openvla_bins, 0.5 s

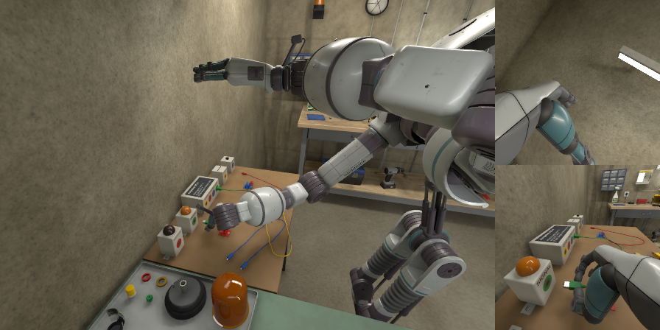R -165 263 1097, -49 66 57, 33 -47 82, 1, tips 24 42 133, 33 72 136, 9 56 79. L -77 -260 720, -60 -15 78, 80 -11 59, 119, tips 21 14 152, 30 -130 154, 6 -130 154. Base. Camera 803, -1 -87 -49

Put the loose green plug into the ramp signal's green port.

120 129 129 128 133 130 0 128 124 131 126 132 131 128 128 127 128 128 128 128 128 128 255 128 128 128 128 128 128 128 128 128 128 128 128
